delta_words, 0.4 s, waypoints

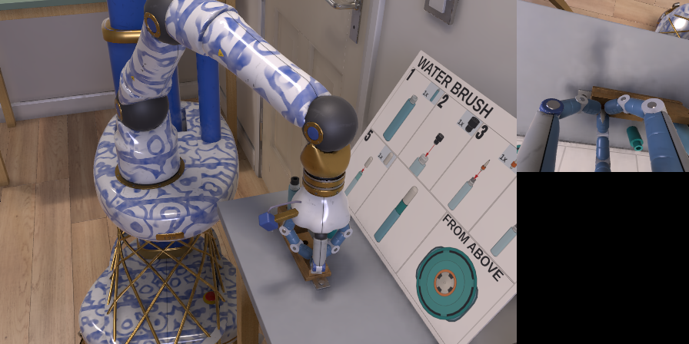R 98 610 614, -1 100 0, 3 0 100, 8, tips 0 -12 132, 10 6 132, -10 6 132. Base. Camera 633, 1 58 81, 100 -1 0

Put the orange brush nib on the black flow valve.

R up 13 tipaway 0 close 8t500505496i492495494m508495494 B500500500
